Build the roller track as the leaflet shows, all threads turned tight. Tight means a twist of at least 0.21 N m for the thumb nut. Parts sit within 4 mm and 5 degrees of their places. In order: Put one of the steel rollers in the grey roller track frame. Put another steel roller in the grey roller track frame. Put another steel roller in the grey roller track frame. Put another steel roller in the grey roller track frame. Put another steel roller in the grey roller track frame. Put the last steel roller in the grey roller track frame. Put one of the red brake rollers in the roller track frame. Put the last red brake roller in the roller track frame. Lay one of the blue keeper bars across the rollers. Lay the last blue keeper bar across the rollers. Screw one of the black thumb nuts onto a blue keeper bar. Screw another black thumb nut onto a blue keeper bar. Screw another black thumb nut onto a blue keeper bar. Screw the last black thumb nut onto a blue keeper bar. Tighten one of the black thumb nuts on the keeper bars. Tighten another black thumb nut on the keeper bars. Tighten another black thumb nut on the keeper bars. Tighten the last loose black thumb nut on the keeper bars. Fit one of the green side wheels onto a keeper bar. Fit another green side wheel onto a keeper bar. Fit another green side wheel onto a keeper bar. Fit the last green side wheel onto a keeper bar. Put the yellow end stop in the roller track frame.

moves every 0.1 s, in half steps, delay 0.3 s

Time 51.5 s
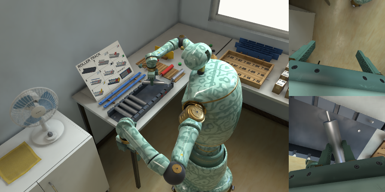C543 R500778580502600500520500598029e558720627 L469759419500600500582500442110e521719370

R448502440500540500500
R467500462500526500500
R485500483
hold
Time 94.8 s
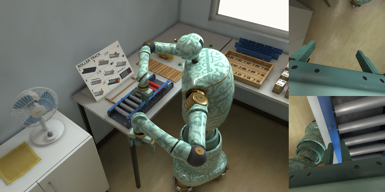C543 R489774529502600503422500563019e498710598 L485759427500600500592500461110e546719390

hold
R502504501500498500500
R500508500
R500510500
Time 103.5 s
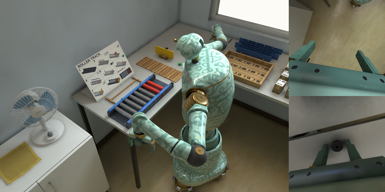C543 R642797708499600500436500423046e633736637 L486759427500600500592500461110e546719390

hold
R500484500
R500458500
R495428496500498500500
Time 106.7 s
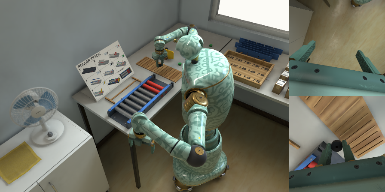C543 R518774630501600500593499536029e581719665 L485759427500600500592500461110e546720390

R452504438499462502500
R469504461499476502500
R488502483
hold
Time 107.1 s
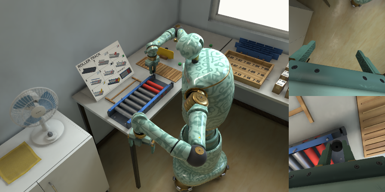C543 R504775611501600500571499570029e554717662 L485759427500600500592500461110e546719390

hold
hold
hold
R491512505
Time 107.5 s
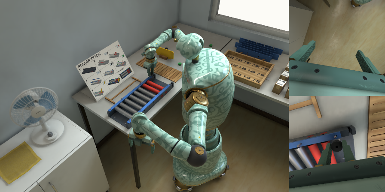C543 R500775606500600500563500577029e548717660 L486759427500600500592500461110e546719390

R481524511
R485524509
R495518504
R502512501
R503508500
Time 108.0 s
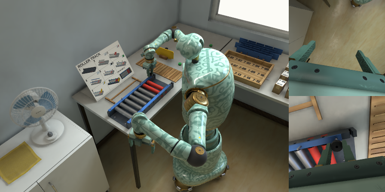C543 R498778607500600500563500577029e547718660 L486759427500600500592500461110e546719390

hold
R500504500500502500500
R500502500500516500500
R500502500500534500500
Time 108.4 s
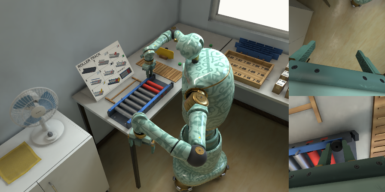C543 R497781607500600500563500577029e547720660 L486759427500600500592500461110e546719390

R500502500500560500500
R500502500500582500500e500506500
R500502500500592500500
R500502500500592500500
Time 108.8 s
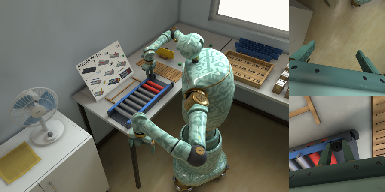C543 R497781607500600500572500569029e547720660 L486759427500600500592500461110e546719390

R500502500500592500500
R502502501500594500500
R502502501500594500500e502506501
R502502501500596500500
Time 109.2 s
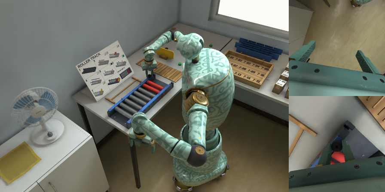C543 R497781607500600500599500514029e547722659 L486759427500600500592500461110e546719390

R503502500500594500500
R503502500500588500500
R503502500500556500500
R503502500500522500500
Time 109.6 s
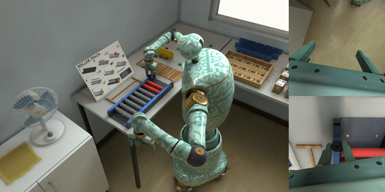C543 R497781607500600500590500456029e547724659 L486759427500600500592500461110e546719390

hold
hold
R503502500500500500518
hold
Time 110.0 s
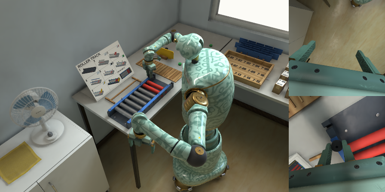C543 R497781607500600500558500418029e547725659 L485759427500600500592500461110e546719390

hold
hold
R500484500
R500458500
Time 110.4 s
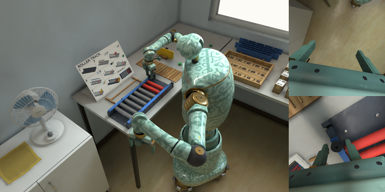C543 R497782607500600500558500418047e547726659 L486759427500600500592500461110e546719390

R505434514500498500500
R512418534500490500500
R522430563500480500500
R533460591500470500500
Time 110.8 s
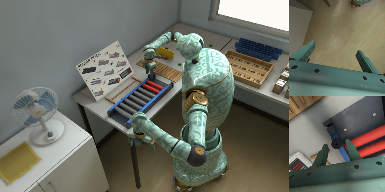C543 R497776607500600500558500419047e547724660 L485759427500600500592500461110e546719390

R540488612501466498500
R542498616501464498500
R542500616501464498500
R542500616501462498500
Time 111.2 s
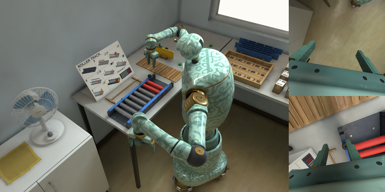C543 R503764623500600499571500429047e559718663 L485759427500600500592500461110e546719390

R542500616501462498500
R544502617501464498500
R542502616503464500500
R541500617503464500500e542500495
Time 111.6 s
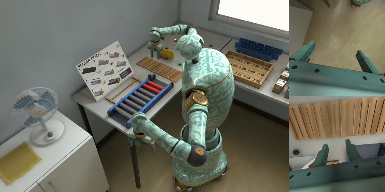C543 R511764647500600499587500451047e579717665 L486759427500600500592500461110e546719390

R541500617501464498500e529504495
R542500616501464498500
R542500616503464500500
R541500617503464500500
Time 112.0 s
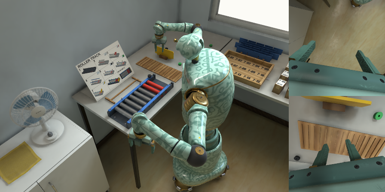C543 R520764671500600499597500476047e591717663 L486759427500600500592500461110e546719390

R541500617501462498500
R541500617501462498500
R540508615503464500500
R540522609503466500500
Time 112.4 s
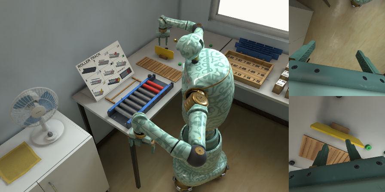C543 R527764692500600499600500499047e593716663 L486759427500600500592500461110e546720390

R533548591503470500500
R522578563502480497500
R513584535504490498500
R505570514503496500500
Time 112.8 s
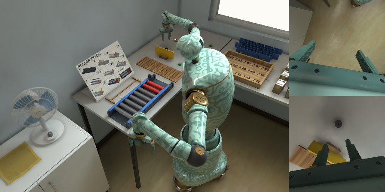C543 R537767719499600499596501528047e586717664 L486759427500600500592500461110e546720390

R502546504
hold
R500504500
hold
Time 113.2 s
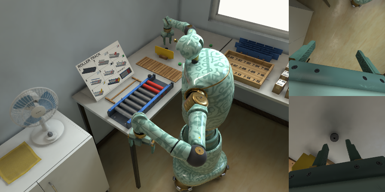C543 R539782725500600499594500535047e579720665 L485759427500600500592500461110e546720390

hold
hold
hold
R500500500
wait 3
R493516499
R487534497500498500500
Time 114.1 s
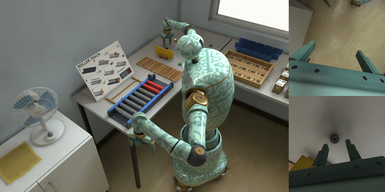C543 R539784725500600500594500535047e578720665 L486759427500600500592500461110e546720390

R490542497
R497540500
R502532501
R500524500
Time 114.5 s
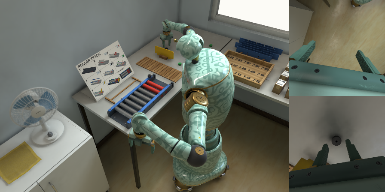C543 R537788725500600500594500535047e576722665 L486759427500600500592500461110e546720390

R501512498
R501504498
hold
hold
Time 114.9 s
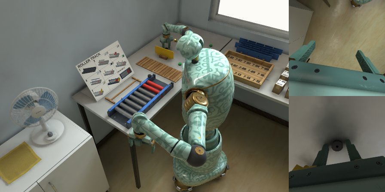C543 R537796725500600500594500535047e574724665 L485759427500600500592500461110e546720390

R500498500500500500460
R500498500500500500460
R500500500500500500468
hold
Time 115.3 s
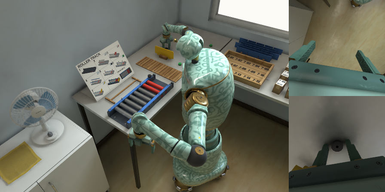C543 R537796725500600500594500535047e574724665 L486759427500600500592500461110e546720390

R500494500
R500470500
R500440500
R501406498
R495388494500498500500
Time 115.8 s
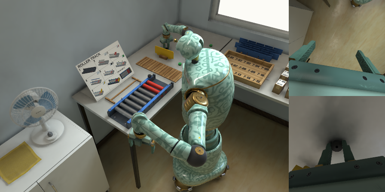C543 R537795725500600500594500535028e574724665 L486759427500600500592500461110e546720390

R480394470500484500500
R461412442500468500500
R445446417500454500500
R436480400498444499500
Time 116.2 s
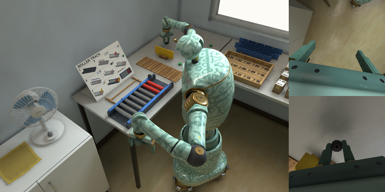C543 R537778724500600500593500536028e578719665 L486759427500600500592500461110e546720390

R430498391497440500500
R429500389497440500500
R430500391497440500500
R429502389496438499500
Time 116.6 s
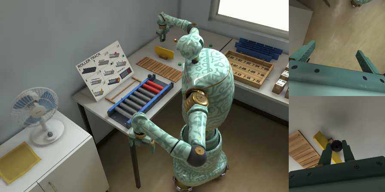C543 R526765709500600502578499563028e584717664 L486759427500600500592500461110e546720390

R429502389496438499500
R429500389497440500500
R429500389499440502500
R429500389499438502500e434506497
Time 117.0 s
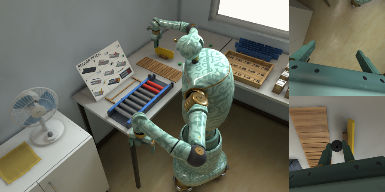C543 R512765686500600501544499590028e581717665 L486759427500600500592500461110e546720390

R429500389498438499500e423508491
R430498391498440499500e417508486
R430500391498440499500
R432498392499442502500
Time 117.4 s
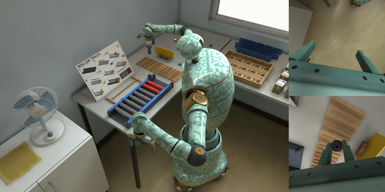C543 R497765663499600501500499600028e569720665 L486759427500600500592500461110e546720390

R432498392499442502500
R432500392499440502500
R431500393499440502500
R432498395499442502500
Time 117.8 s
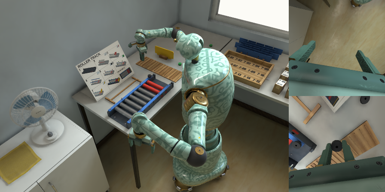C543 R483765643500600500462500593028e550721661 L485759427500600500592500461110e546720390

R433498393500442500500
R432498392500440500500
R431498393499440502500
R431498393499442502500
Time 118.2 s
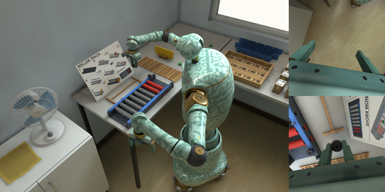C543 R469765620500600500426500568028e530721651 L485759427500600500592500461110e546720390

R432500395499442502500
R432498395499440502500
R433498397499442502500
R437498401500446500500
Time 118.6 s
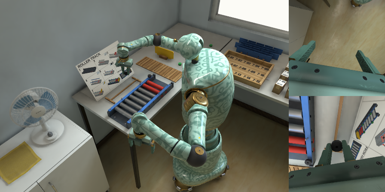C543 R454765597500600500404500529028e512718633 L485759427500600500592500461110e546720390

R448500417500454500500
R461498439499466502500
R477498467499480502500
hold
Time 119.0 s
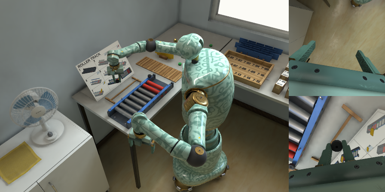C543 R438765572501600500402501482028e500715608 L485759427500600500592500461110e546720390

hold
hold
hold
hold
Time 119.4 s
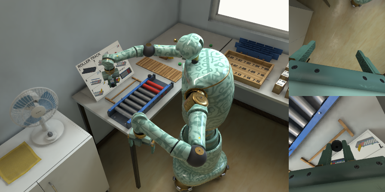C543 R432765563501600500406500466028e498714594 L485759427500600500592500461110e546720390

hold
R502498501
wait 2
B500500505
B500500519
B499500537
B499500551
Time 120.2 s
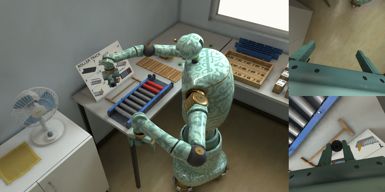C543 R432765564501600500406500466028e498714595 L485759427500600500592500461110e546720390

B499500558
B499499556
B499499546
R500498503499500502500 B500500528
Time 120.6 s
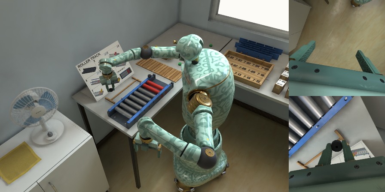C543 R429765548501600500410500457028e492714585 L495759417500600500595500470110e559720386

hold
hold
hold
hold
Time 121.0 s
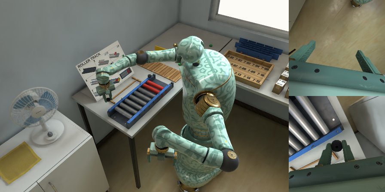C543 R428764528500600500416500446028e484714572 L510759406500600500598500482110e578720383

hold
hold
hold
R501520498
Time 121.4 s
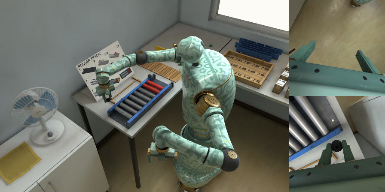C543 R428765527500600499416500445028e484714572 L511759405500600500599500483110e578720383

R502542494
R502548494500498500500
R502540494
R502522497
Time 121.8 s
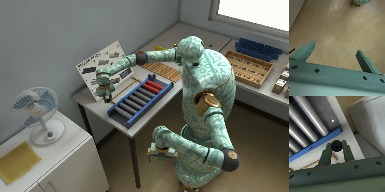C543 R428768526500600499416500445028e484715572 L511759405500600500599500483110e578720383

R502508501502500501500
hold
R500498500
hold
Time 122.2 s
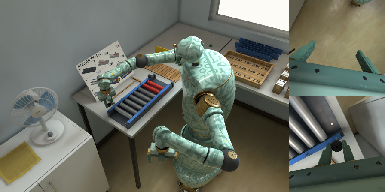C543 R428775525500600500417500445028e484719571 L511759405500600500599500483110e578720383

hold
R505510496
R509522492
R508524493
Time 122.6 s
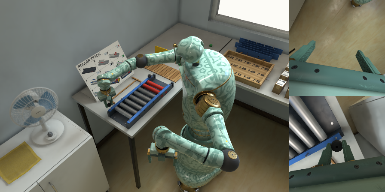C543 R428775525500600500417500445028e484719571 L511759405500600500599500483110e578720383

R504518495
R501510498
R502506501
R502506501
